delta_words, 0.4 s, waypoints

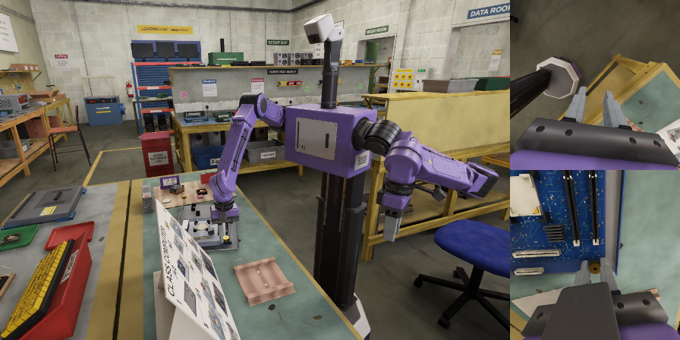R -114 569 869, 0 100 0, 97 0 25, 21. L 363 423 659, 0 100 0, -63 0 -78, 33. Base. Camera 599, -1 34 94, 100 2 0

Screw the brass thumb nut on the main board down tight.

R up 2 ccw 29 open 15 L away 1 B500500500
